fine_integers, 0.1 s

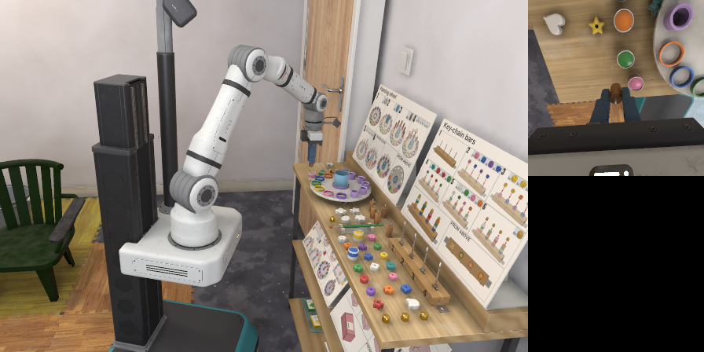R 391 460 68, 0 0 -100, 31 -95 0, 17. Base. Camera 473 -1038 655, -16 90 -41, 98 18 2
39103,45996,6838,31015,4887,26,1704,0,0,0

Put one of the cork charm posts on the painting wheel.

41972,44513,10220,31002,4883,11,1303,6,0,0
